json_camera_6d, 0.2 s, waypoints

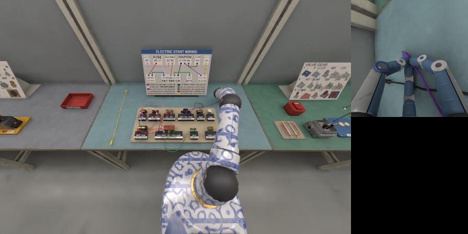R 464 -190 1054, 59 -7 80, -46 78 42, 2, tips 0 -8 147, 8 4 145, -8 3 145. Base. Head 0 55. Camera 769, 0 -57 -82
{"arm": {"position": [0.464, -0.190, 1.054], "rotation": [0.657, 0.619, -0.430, -0.464, 0.782, 0.417], "gripper": 0.002, "thumb": [0.000, -0.008, 0.147], "index": [0.008, 0.004, 0.145], "middle": [-0.008, 0.003, 0.145]}, "base": [0.000, 0.000, 0.000], "head": [0.000, 0.960]}

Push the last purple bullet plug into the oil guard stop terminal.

{"arm": {"position": [0.464, -0.194, 1.049], "rotation": [0.658, 0.619, -0.430, -0.465, 0.782, 0.415], "gripper": 0.000, "thumb": [0.000, -0.005, 0.146], "index": [-0.003, 0.001, 0.138], "middle": [0.004, 0.000, 0.138]}, "base": [0.000, 0.000, 0.000], "head": [0.000, 0.960]}
